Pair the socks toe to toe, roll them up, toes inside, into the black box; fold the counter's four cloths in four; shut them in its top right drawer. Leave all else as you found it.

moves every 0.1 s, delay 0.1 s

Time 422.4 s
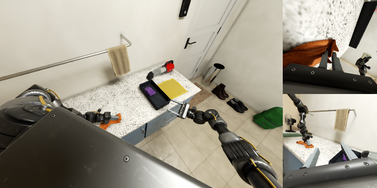C552 R553647340409491542542462583069e607615258 L452689331577559526555419520014e378589312 E525552

L486495495500500501500
L485494495500500502500
L485491494499500504500
L487489494498500507500
L492488498496500511500
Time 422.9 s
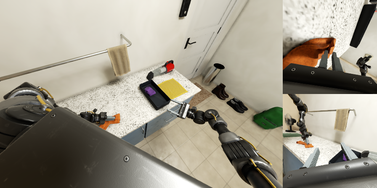C552 R553647340409491542542462583069e607615258 L445686328574563526559422520014e374583310 E525552

L498488500494500515500
L502488501494500517500
L503488501494500519500
L504489501493500519500
L505491501493500519500
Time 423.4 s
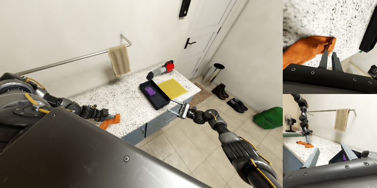C552 R553647340409491542542462583069e607615258 L444679328552583519579445528014e370571312 E525552

L509495502493500518500
L513499505494501518500
L513501506494501517500
L513501505494500516500
L512501504495499515500e543508535
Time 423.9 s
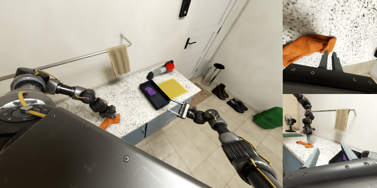C552 R553647340409491542542462583069e607615258 L449678330524597508592475532014e379572323 E525552

L511501504495500514500e544506533
L511500504495500514500
L510500503496500512500
L506500502498500508500
hold
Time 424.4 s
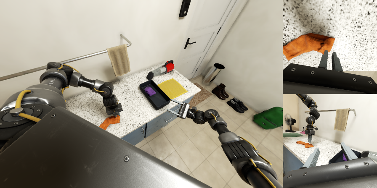C552 R553647340409491542542462583069e607615258 L454678332501600501595499532014e400575338 E525552

hold
hold
L499505499499503502527
L499509499498506505500
L498512499498509507500
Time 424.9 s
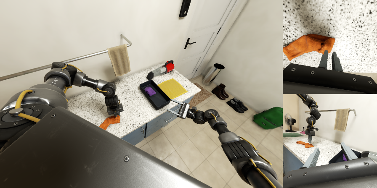C552 R554647340409491542542462583069e607615258 L454680332496600499596504528026e406577341 E525552

L497514500498510507500
L496516500498508506500
L497516500499505504500
L498516499500503502500
L499515500
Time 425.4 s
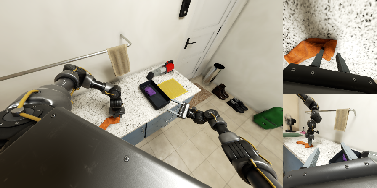C552 R553647340409491542542462583069e607615258 L452687332487599497598513516041e412581342 E525552

L500513500
L500511500
L500507499
hold
hold
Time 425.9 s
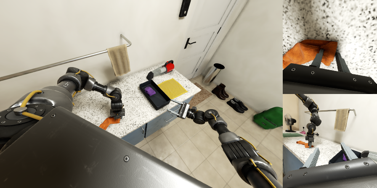C552 R553647340409491542542462583069e607615258 L452693331487599498598514516041e414585341 E525552

hold
L498500500500500500492
L495499499
L495499499
L496499499500500499500
L497500499500500498492
L497500500501500497500
